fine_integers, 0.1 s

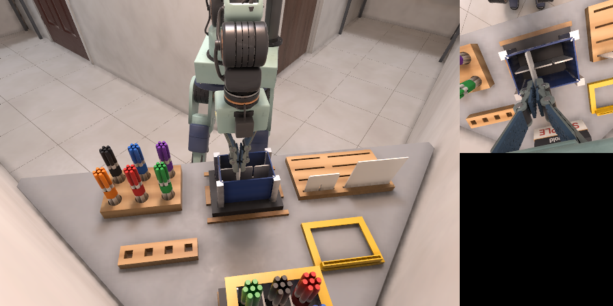R 481 85 155, 0 0 -100, -25 97 0, 2. Base. Camera 887 119 625, -68 -9 -73, -13 99 0
48059,8500,15495,3995,-31152,65,155,0,0,0

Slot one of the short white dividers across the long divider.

47959,8503,14595,4000,-31167,63,0,-14,4,0
